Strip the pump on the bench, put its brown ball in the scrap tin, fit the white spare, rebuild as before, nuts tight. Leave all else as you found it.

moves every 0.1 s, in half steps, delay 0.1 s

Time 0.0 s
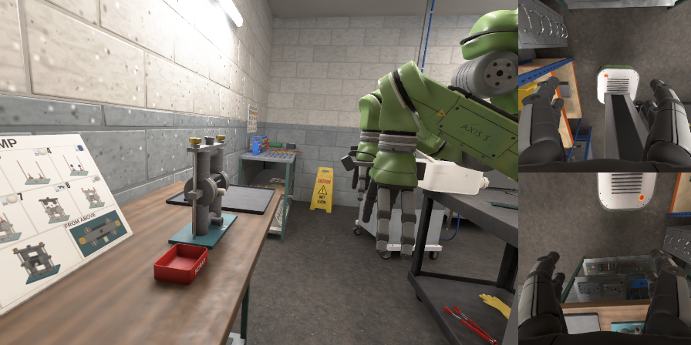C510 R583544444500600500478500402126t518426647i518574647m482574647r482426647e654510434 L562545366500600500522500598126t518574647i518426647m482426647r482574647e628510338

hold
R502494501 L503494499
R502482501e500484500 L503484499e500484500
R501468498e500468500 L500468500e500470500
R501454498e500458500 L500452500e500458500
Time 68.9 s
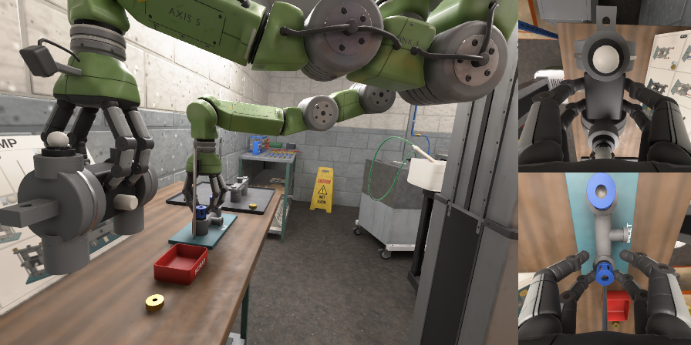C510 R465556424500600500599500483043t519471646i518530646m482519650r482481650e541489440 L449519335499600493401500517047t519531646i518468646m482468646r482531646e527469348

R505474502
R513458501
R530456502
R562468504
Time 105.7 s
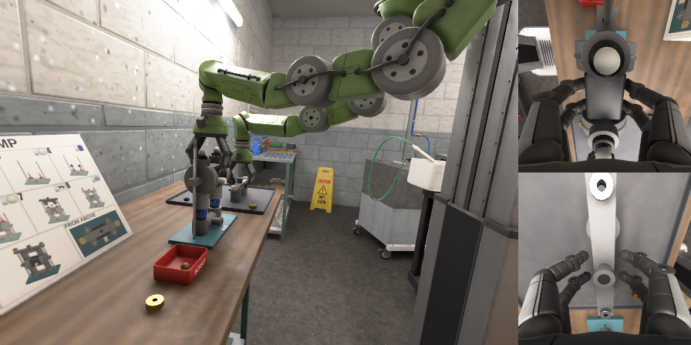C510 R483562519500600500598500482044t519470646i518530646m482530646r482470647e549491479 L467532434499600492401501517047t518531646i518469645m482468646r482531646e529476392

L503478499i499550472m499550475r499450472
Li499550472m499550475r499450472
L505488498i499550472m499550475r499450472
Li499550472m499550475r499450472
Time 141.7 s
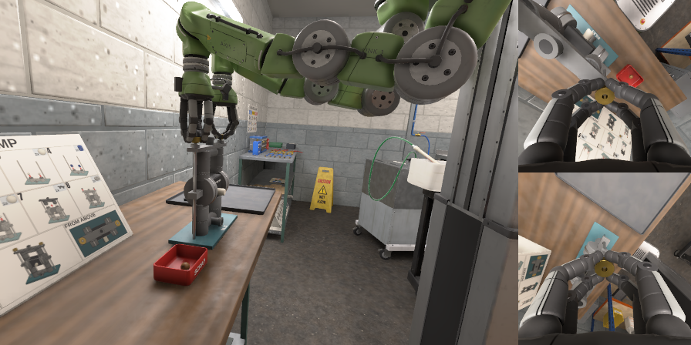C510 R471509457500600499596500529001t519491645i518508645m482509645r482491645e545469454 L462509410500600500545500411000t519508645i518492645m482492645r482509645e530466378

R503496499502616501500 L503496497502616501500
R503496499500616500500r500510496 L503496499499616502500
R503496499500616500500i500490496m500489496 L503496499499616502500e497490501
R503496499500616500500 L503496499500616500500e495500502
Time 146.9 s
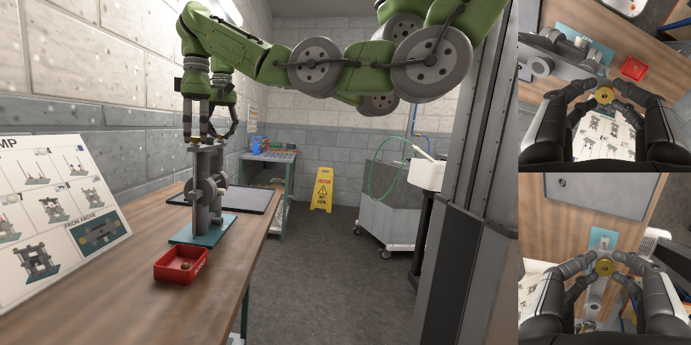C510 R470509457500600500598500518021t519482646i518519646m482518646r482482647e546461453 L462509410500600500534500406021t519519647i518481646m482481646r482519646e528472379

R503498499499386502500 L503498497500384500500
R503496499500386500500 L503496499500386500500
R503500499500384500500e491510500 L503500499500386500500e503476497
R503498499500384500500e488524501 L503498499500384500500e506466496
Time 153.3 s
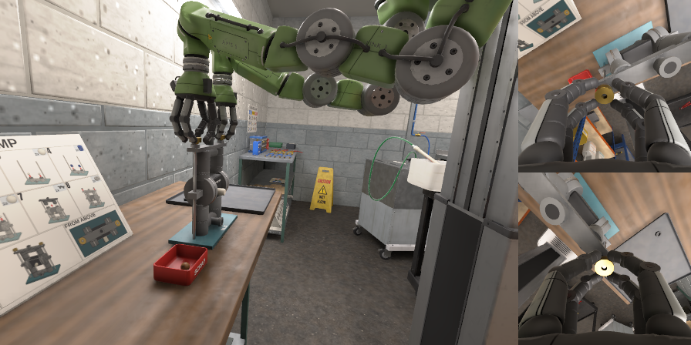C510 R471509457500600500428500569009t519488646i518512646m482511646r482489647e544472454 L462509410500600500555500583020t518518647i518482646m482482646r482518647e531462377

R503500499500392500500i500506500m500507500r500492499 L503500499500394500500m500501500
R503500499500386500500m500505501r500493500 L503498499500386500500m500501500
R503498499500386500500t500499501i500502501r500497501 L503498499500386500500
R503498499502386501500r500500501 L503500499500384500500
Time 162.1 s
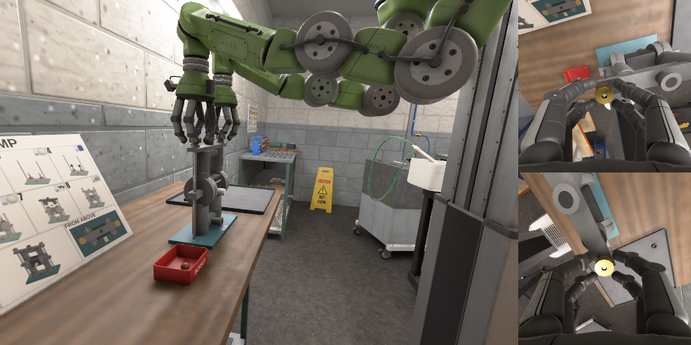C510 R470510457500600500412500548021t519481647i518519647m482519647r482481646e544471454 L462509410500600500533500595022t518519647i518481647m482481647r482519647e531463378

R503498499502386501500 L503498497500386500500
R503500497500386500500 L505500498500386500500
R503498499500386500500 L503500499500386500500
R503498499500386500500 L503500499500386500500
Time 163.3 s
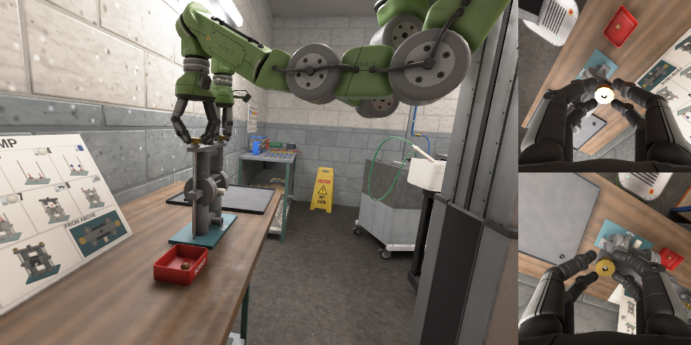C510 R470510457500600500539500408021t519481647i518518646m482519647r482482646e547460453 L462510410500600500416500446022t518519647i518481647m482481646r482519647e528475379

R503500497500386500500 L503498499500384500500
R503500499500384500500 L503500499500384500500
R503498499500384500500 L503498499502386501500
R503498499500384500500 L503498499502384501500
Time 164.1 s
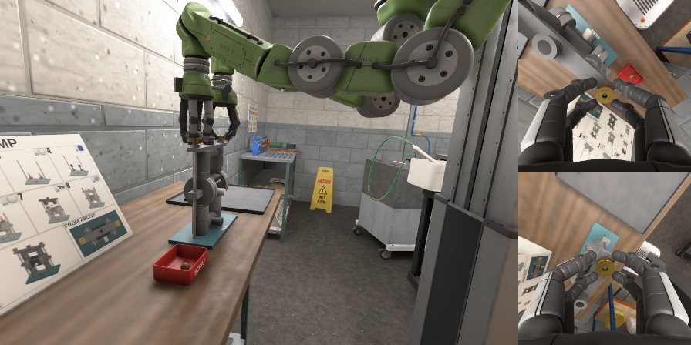C510 R471510457500600500583500555021t519481647i518518646m482519647r482482646e546464454 L462510410500600500569500427022t518519647i518481647m482481646r482519647e528474379

R501496498500384500500 L503496499500384500500
R503500499500386500500e491514500 L503500499500386500500e503472497
R503498499500386500500e491526500 L503498499500386500500e507464494
R504498500499394502500 L503498499502394501500
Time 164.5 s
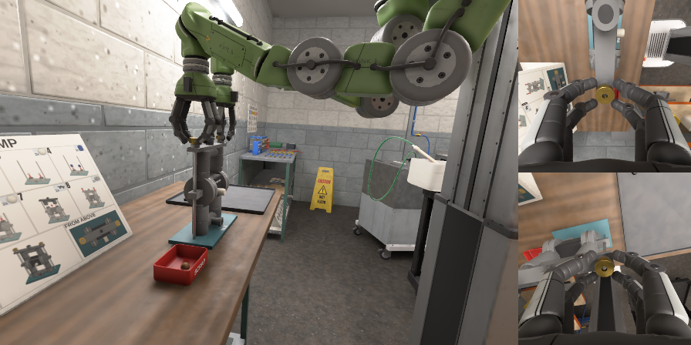C510 R470510457500600500526500597021t519481647i518518646m482519647r482482646e546462454 L462509410500600500600500491022t518519647i518481647m482481646r482519647e528473379

R503500497499412502500 L505500498502412501500
R503500499500440500500 L503498497500440500500
R501498498500472500500 L503498499500472500500
R503498499500492500500
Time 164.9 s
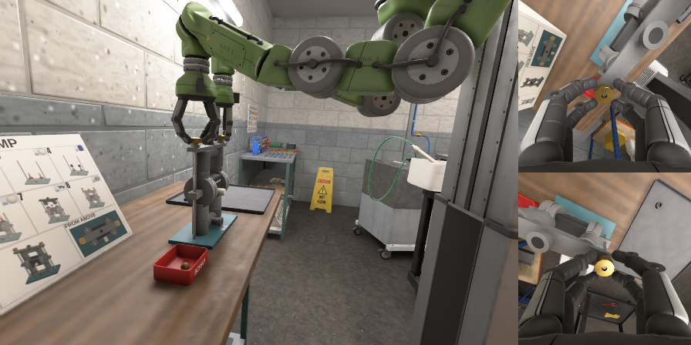C510 R471510457500600500471500596021t519481647i518518646m482519647r482482646e547462454 L462509410500600500589500545022t518519647i518481647m482481646r482519647e528472379

hold
hold
R503498499502504501500t500506499i500496500m500494499r500505500 L503498497500502500500t500495500i500505500m500505500r500495500
R503498499502506501500 L503498497500504500500
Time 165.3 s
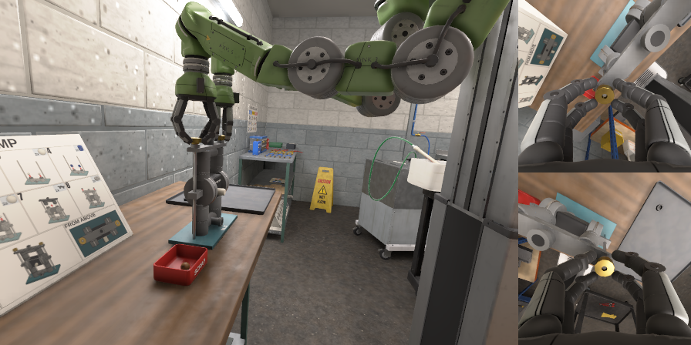C510 R471510457500600500470500595021t519482647i518518646m482519647r482482646e547462454 L462509410500600500589500545021t518519647i518482647m482482646r482518647e528473379

R503498499500510500500t500506500i500496500m500494500r500505500 L503498499500510500500t500495500i500505500m500505500r500495500
R503498499500518500500t500504500i500495500m500495500r500505500 L503498499500518500500t500495500i500505500m500505500r500495500
R503498499500538500500 L503498499499538502500t500497499i500504498m500504498r500495498
R503498499500560500500t500504498i500495498m500495498r500505498 L503498499499560502500t500494497i500509496m500509496r500490496
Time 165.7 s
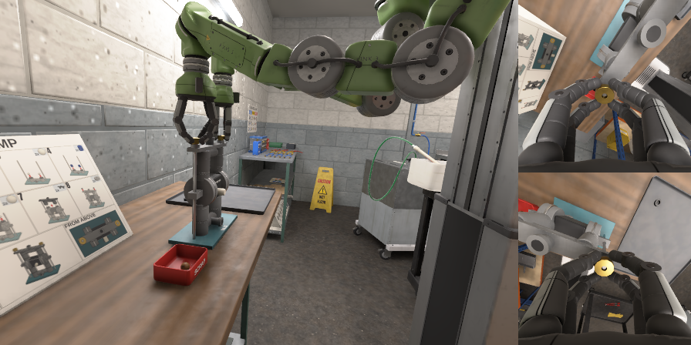C510 R471510457500600500481500598009t519488647i518513646m482512647r482488647e547463453 L462509410500600500593500536008t518512647i518488647m482488647r482512647e528472379

R503498499500584500500t500507497i500492496m500491496r500509496 L503498499500584500500t500491496i500513494m500513494r500486494
R503498499500602500500t500507497i500491496m500490495r500509496 L503498499500602500500m500511496
R503498499499612502500t500507497i500491497m500490496r500509496 L503496499500612500500i500510496
R503496499502614501500t499507497i500491497m500489496r500510496 L503496499500614500500
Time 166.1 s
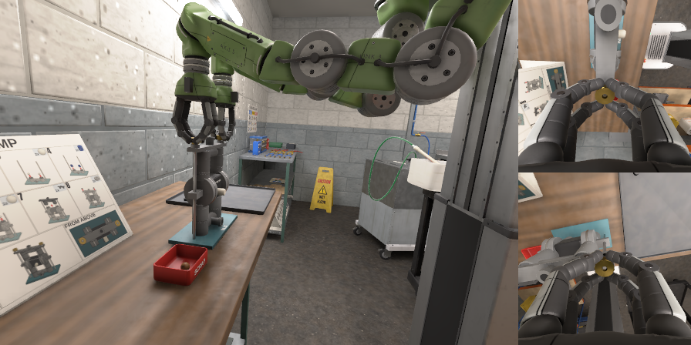C510 R471510457500600500542500591002t519491646i518509645m482509645r482491645e546466453 L462510410500600500596500474001t519508645i518491645m482492645r482509645e529470378

R503496499502614501500 L503496499500614500500
R503496499500614500500t499508497r500510496 L503496499500614500500t500495498
R503496499500612500500m500489495 L503496499500614500500
R503498499500612500500 L503496499500614500500
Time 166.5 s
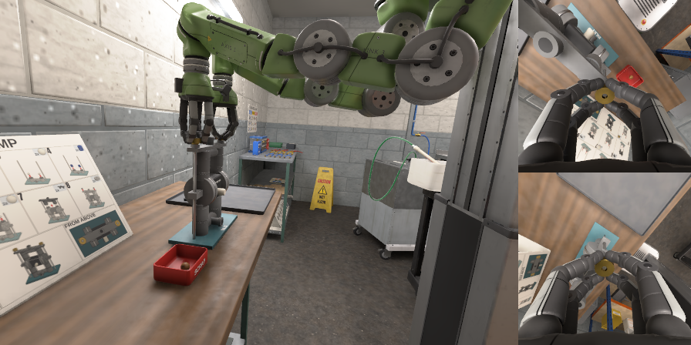C510 R471510457500600500595500531001t519491646i518509645m482509646r482492645e545471453 L462510410500600500547500412001t519508645i518491645m482492645r482509645e530466378

R503498499500614500500t500506497m500490495r500509496 L503496497500612500500
R504496500500610500500t500505498i500494497m500492496r500507497 L503496499500610500500e498490499
R504496500500590500500t500504498i500495498m500493497r500506498 L503496499500590500500
R503496499500570500500 L503496499500570500500
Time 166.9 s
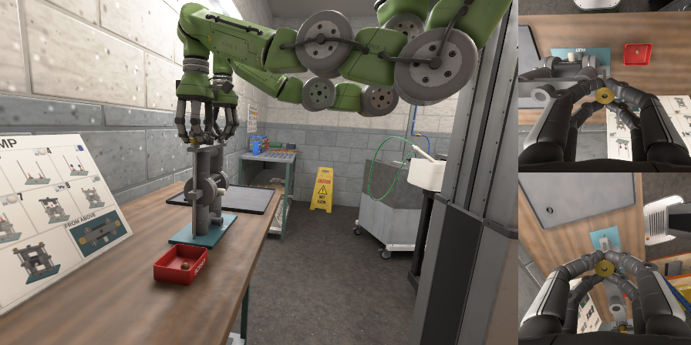C510 R471510457500600500586500449001t519492646i518509645m482509646r482492646e543475454 L462510410500600500464500407001t519508645i518491645m482492645r482509645e531463377

R503496499500558500500m500493497 L503496499499558502500e497498501
R504498500500556500500i500495498r500506497 L503496499499556502500
R504498500500556500500e497498501 L503496499500556500500e496502500
R502498501500554500500m500494497 L503496499500556500500
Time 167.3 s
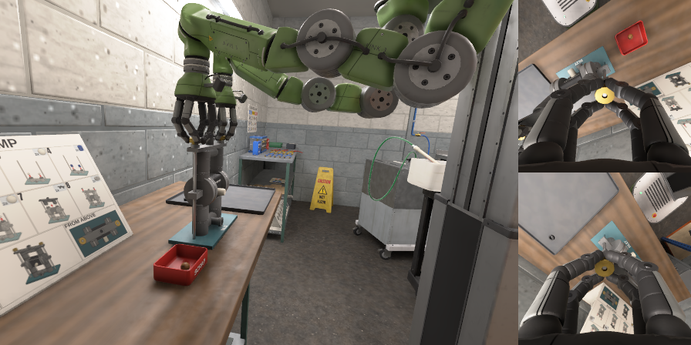C510 R471510457500600500562500421001t519492646i518509645m482509646r482491646e543475454 L462510410500600500433500426001t519508645i518491645m482492645r482509645e531462377

R503496499500554500500t499503499i500496498m500494498r500505498 L503498497500554500500
R504496500500556500500t499504499i500495498r500505498 L503498497500554500500
R503498499500556500500t499505498i500493497m500490496r500507497 L503496497500556500500
R503498499500552500500i500494497m500491496 L502496496500554500500
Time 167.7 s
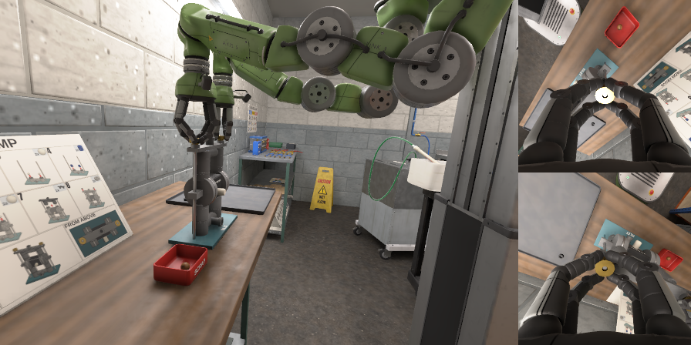C510 R471510457500600500526500403001t519492646i518509645m482510646r482492645e543475454 L462510410500600500410500457000t520507645i518490645m482494644r482508645e531461377

R503496499500540500500t500504498i500494498m500492497r500505498 L501496498500540500500t499495498i500512495m500508496r500489495
R503496499500526500500t500503498i500496498m500493497r500504498 L502496496500526500500
R503496499502520501500t500503499i500497499m500494498 L503496497499520502500t498497499i500511496m500506498r500491496
R503498499502518501500t499503499r500503499 L502496496499520502500t498499500i500510497m500504499r500492497
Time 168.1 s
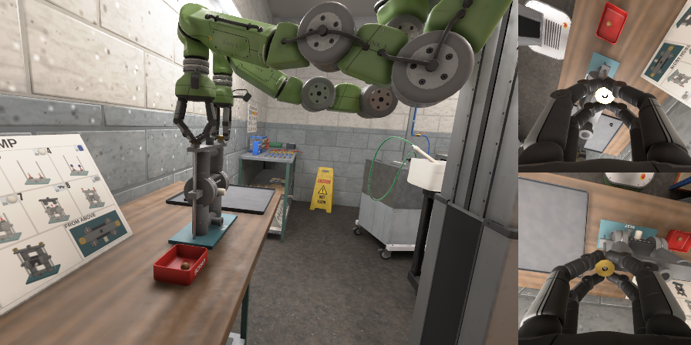C510 R471510457500600500500500400002t519491646i518509645m482510646r482492645e543475454 L462510410500600500402500482000t520504644i518491645m482496644r482507645e531460377

R503498499500518500500t499504498i500494497m500492496r500506497 L502496496502520501500t498500500i500508497m500502499r500494498
R503498499500518500500i500494498m500492497r500505498 L502496496502518501500t498501501i500506499m500499500r500496499
R503498499500520500500i500495498m500493497 L502496496500518500500t498502501i500505499r500497499
R503498499500498500500t500505498i500494497m500491496r500506497 L503498499500498500500t498503501i500504499m500498501r500498499
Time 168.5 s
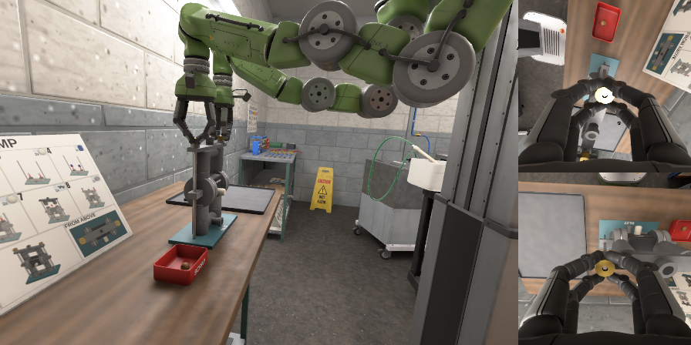C510 R471510457500600500487500401001t519491646i518509645m482510646r482492645e543475454 L462510410500600500400500495000t520505645i518490646m482496644r482508646e532459377

hold
hold
Ri500494498m500492497
hold
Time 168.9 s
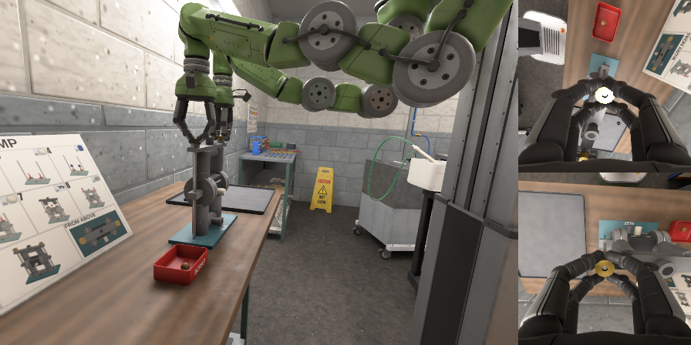C510 R471510457500600500490500401001t519492645i518509645m482509646r482492645e543475454 L462510410500600500400500493000t520506645i518490646m482495645r482509646e532459377

R503498499500502500500t499506498i500492497m500490496r500508497 L502500496500502500500i500503499m500498501r500498500
R503498499500514500500t499506497i500491496m500489495r500509496 L502500496500516500500t498503501i500502499m500497501e495504502
R503498499500530500500e496500500 L501500498500530500500r500499500e493512501
R503498499500538500500t499505498i500493497m500490496r500507497e502490501 L501500498500540500500e492516503
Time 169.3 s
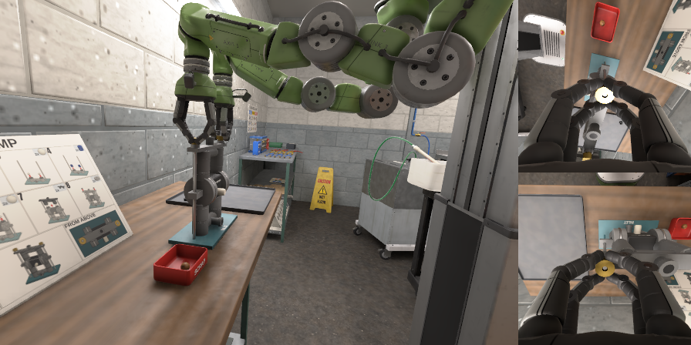C510 R471510457500600500483500401000t519492645i518508645m482509646r482493645e543475454 L462510410500600500400500500000t520505645i518490646m482495645r482509646e532460377

R503498499500540500500 L502498496500542500500m500496501
R503498499500540500500i500493497r500507497e502488501 L502500496500542500500i500504499m500497501r500497499e495512502
R503498499502540501500e500490500 L502500496500542500500e493518501
R503498499500542500500i500494498m500491497r500506498 L502500496500542500500t499501501r500497499
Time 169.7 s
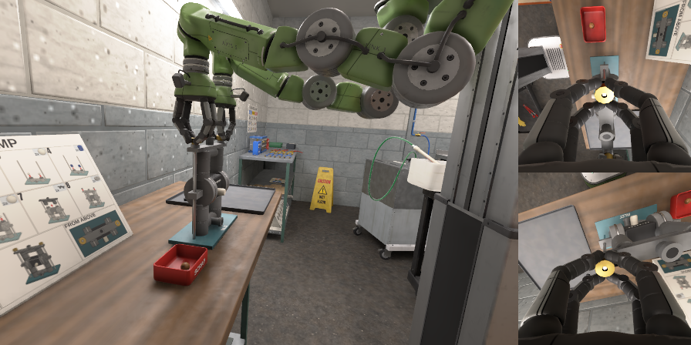C510 R471510457500600500453500412000t519492646i518508645m482509646r482494645e544473454 L462510410500600500405500532003t519507645i518488647m482495645r482510647e531463378

R503496499500542500500t499504498i500495498m500492497r500505498e500492500 L502500496500542500500e496502500
R503498499500540500500t499503499i500496499m500493498r500504499e502486501 L502498496499542502500m500496502e496502500
R503498499500540500500t500502499i500498499m500494498r500502499 L502498496499542502500t499504502i500503499m500495502r500499500
R503498499500540500500t500501500i500499500m500495499r500501500 L502498496500542500500m500494502
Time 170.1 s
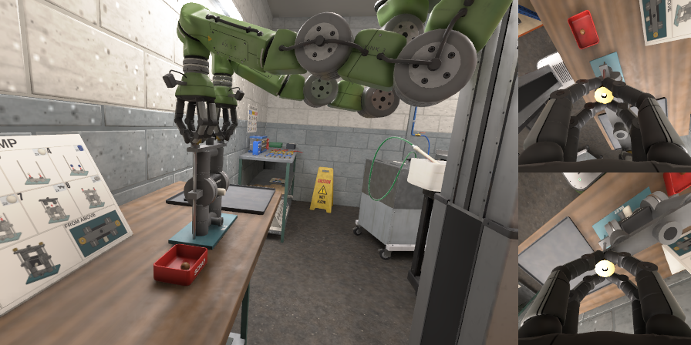C510 R471510457500600500432500426000t519492646i518508645m482509646r482494645e544471454 L462510411500600500416500554000t520504645i518488647m482497644r482510647e531464378

R503498499500540500500m500496499 L502498496500540500500
R503498499502526501500t499501500i500500501m500497499r500499500 L502498496502526501500t498504502i500505499m500494503r500496499
Rt499500499r500499500 L500498496502512501500m500493503
R503498499500502500500i500501500m500498499
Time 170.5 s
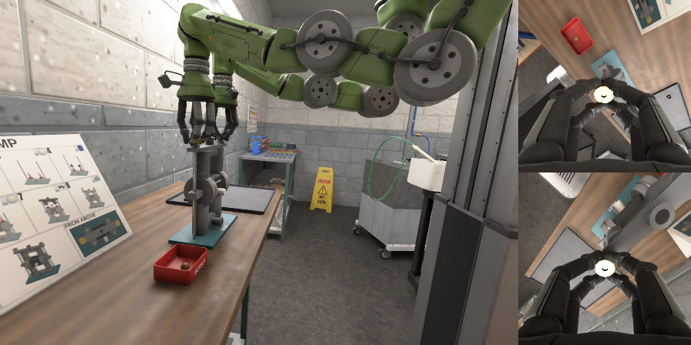C510 R471510457500600500418500443001t519491646i518508646m482510647r482493645e544472454 L462510411500600500430500571003t520506646i518487648m482499644r482509647e531463378

Ri500501500r500499501
Rt500501500 L501498498500500500500
hold
Rr500499500
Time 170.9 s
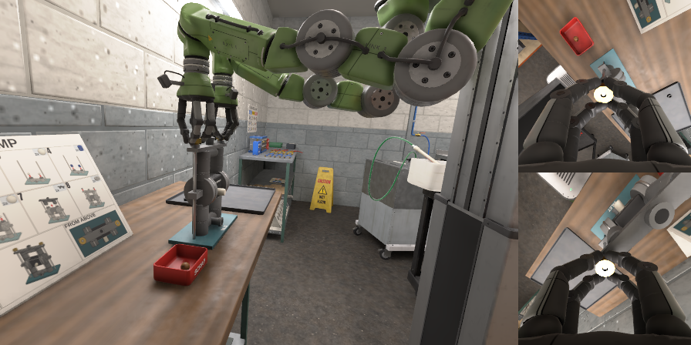C510 R471510457500600500418500443002t519491646i518509646m482510647r482493646e544472454 L462510411500600500430500571004t520507646i518487648m482498644r482510648e531463378

hold
L503498499500500500500
hold
hold
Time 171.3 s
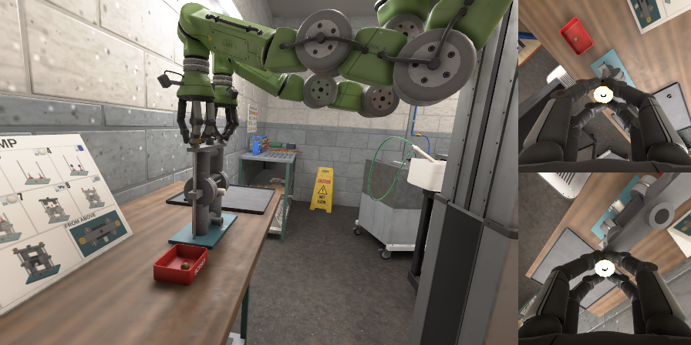C510 R471510457500600500418500443002t519491646i518509646m482510646r482493646e544472454 L462510411500600500430500571004t520507646i518487648m482498644r482510648e531462378

hold
hold
Rt499499500i500502500m500499499r500498500 L502500496t499502500i500505498m500494502r500498499
R503498499500498500500t499496500i500505501m500503500r500495501 L502500495500500500500t499506500i500501498m500490502r500502499
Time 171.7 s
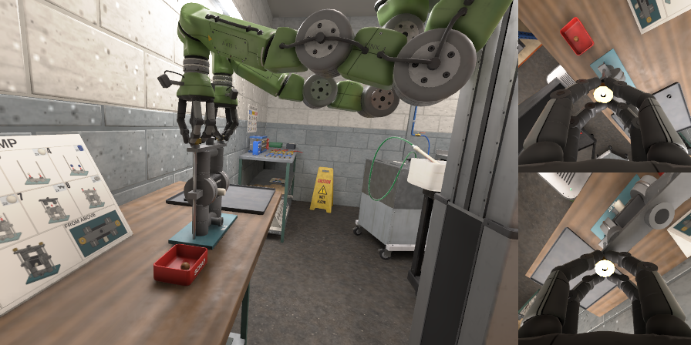C510 R471510457500600500418500443002t519491646i518509645m482510646r482492646e544472454 L462510411500600500430500571004t520507646i518487648m482497644r482510648e531462378

R503498499500492500500t499492500i500508501m500507500r500491501 L501500494500494500500t499510501i500496499m500486503r500506499
R503498499500482500500t500492500i500509501m500508500r500489501 L501498494500482500500t499510501i500495499m500484503r500507499
R501498498502458501500i500510501m500507500r500491500 L501498494500456500500t499507500i500495499m500483503
R501498498502436501500i500507501m500503500r500496500 L502500495500436500500t499503500m500486502
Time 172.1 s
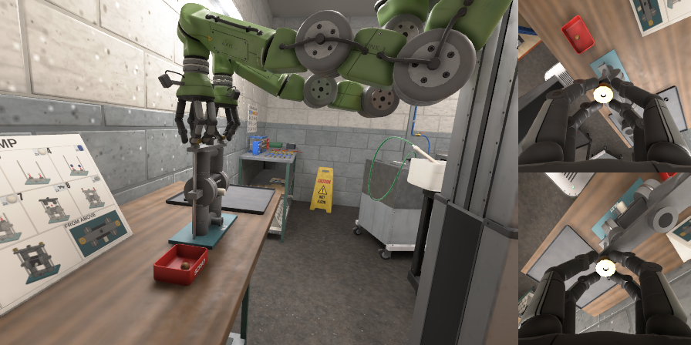C510 R471510458500600500424500435017t518483646i518516646m482517646r482484646e544472454 L462510411500600500424500564018t519517647i518483647m482487646r482516646e531463378

R502498496500444500500i500503500 L503500497500444500500i500499500m500495501r500502500
R503498499500460500500i500499500 L503500499500460500500m500501500
R504496500500458500500 L504498500500458500500
R504498500500446500500 L504498500500448500500
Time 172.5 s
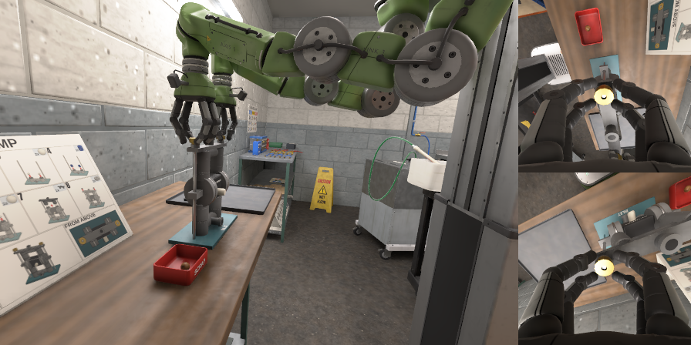C510 R470510457500600500453500412022t519482646i518519646m482519646r482481646e544470453 L462510410500600500405500532022t518519647i518481646m482480647r482518646e530465378

R503498499500460500500 L504498500500460500500
hold
hold
R503498499
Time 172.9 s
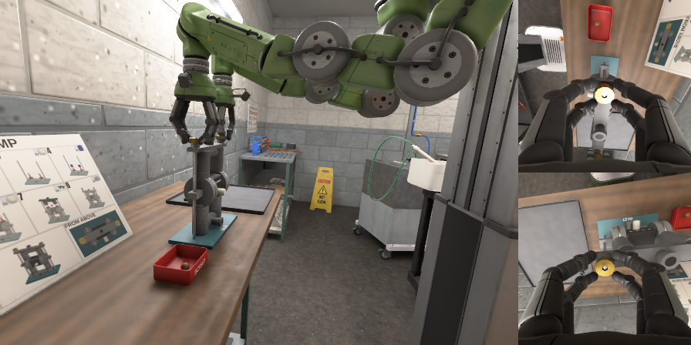C510 R471510457500600500474500404021t519482646i518518646m482519646r482481646e545469453 L462510410500600500400500510022t518519647i518481646m482481647r482519646e530467378

Rt500502500i500498500m500498500r500502500 Lt500497500i500502500m500503500r500498500
R504498500499502502500t500504500i500495500m500496500r500504500 L503498499500502500500t500494500i500505500m500505500r500495500
R504498500499506502500 L503498499500506500500m500505500
R503498499500510500500t500504500i500495500m500496500r500504500 L503500499499510502500t500494500i500505500m500505500r500495500
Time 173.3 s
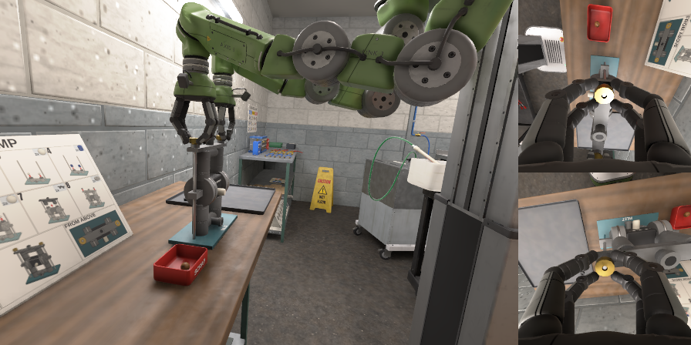C510 R471510457500600500473500404015t519484646i518516647m482516646r482484646e545469454 L462510410500600500401500511015t518515647i518484646m482484647r482516647e530467378

R503498499500518500500t500504500i500495500m500496500r500504500 L503500499499518502500i500505500m500505500r500495500
R503498499500538500500t500504500m500496500r500504500 L503498499500538500500t500496498i500505498m500505498r500495498
R503500499500554500500t500501500i500497499m500498499r500502499 L501498498500556500500t500494497i500509496m500509496r500492496
R503498499500554500500t500504498i500492496m500493497r500507497 L501498498500554500500t500494497m500509496r500492496
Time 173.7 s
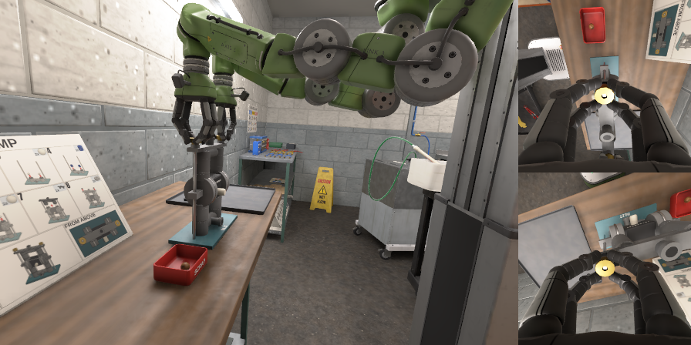C510 R471510457500600500454500411006t519489646i518511647m482513647r482488646e545470454 L462510410500600500405500531005t518510646i518489646m482489646r482511646e530466378

R503498499500546500500t500507497i500488495m500488495r500511496 L503496499500546500500i500508497
R502498501500540500500t500505498i500492497m500491497r500508497 L501496498502540501500t500496498i500509497m500507497r500492497
R502496501500538500500r500506498 L502496496502538501500t499495498i500510496m500508497r500492497
R503496499500538500500i500493497m500492497r500506497 L502496496499538502500t499495498i500512495m500508496r500491496
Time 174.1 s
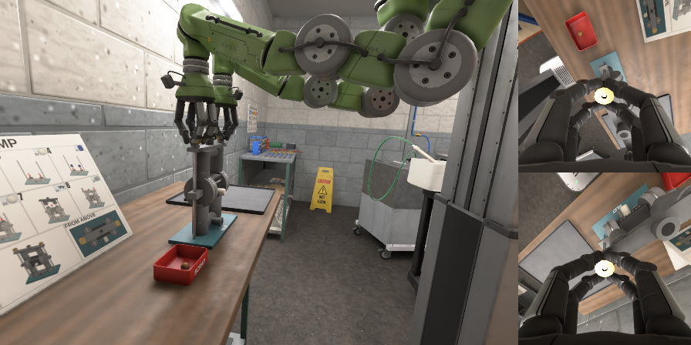C510 R471510457500600500425500434000t519491645i518507645m482510645r482492645e544472454 L462510410500600501422500562000t520506644i518490645m482494645r482508644e531464377

R503496499500538500500t500504498i500493497m500490496r500506497 L501496498499538502500m500508496
R502496501500530500500t500505498i500492496r500507497 L501496498500530500500
R503498499500488500500t499506498i500491496m500488495r500508497 L503498499500488500500i500511496m500507497r500491497
hold
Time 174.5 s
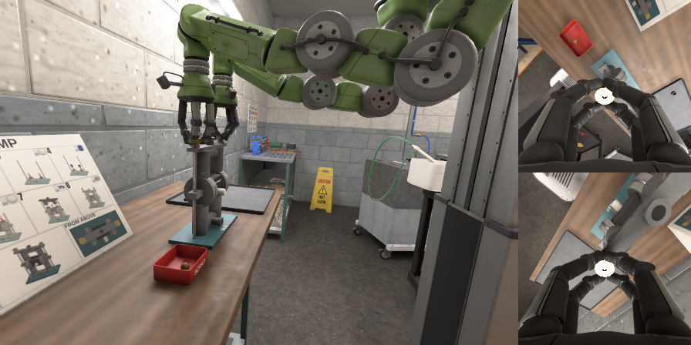C510 R471510457500600500415500448000t519492645i518505645m482510645r482493644e543473454 L463510410501600500434500576000t520504644i518490645m482495644r482508645e531463377

hold
hold
hold
Rt499502499i500496498m500494498r500504498 L503498499500516500500t498498500i500508497m500505498r500494498
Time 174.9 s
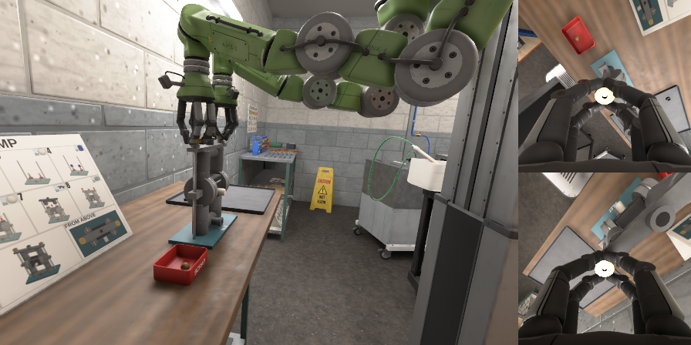C510 R471510457500600500420500440000t519493645i518506645m482509645r482493645e543473454 L463510410500600500427500569000t520505644i518491645m482494645r482508645e531464378

Rm500495498 L501498498500532500500t498499500i500506498m500503499r500496499
L501498498502540501500t498500500i500504498m500501499r500497499
L501498498502540501500t498502500i500503498m500499500r500498499e496502500
Ri500495498m500493497 L501500498500542500500t498503501i500503499m500498501r500499500
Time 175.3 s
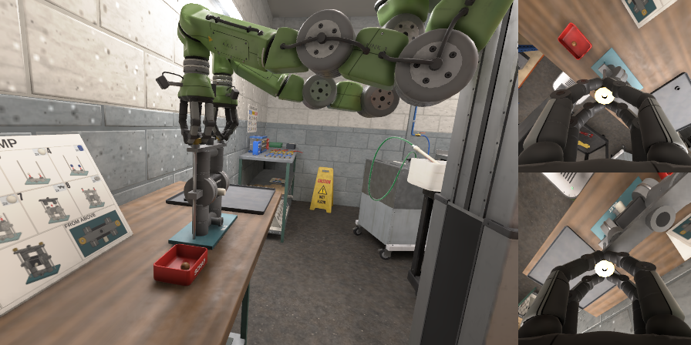C510 R471510457500600500420500440000t519492645i518506645m482510646r482492645e543473454 L463510410500600500443500582000t520504644i518489646m482496644r482509646e531463377

Rr500505498 L501498498499542502500t498504502i500503500m500496502r500499500
L500498500499542502500m500496502
L500498500500542500500i500504499
Rt500503499i500494497m500492497r500506498 L501498498500542500500r500497499
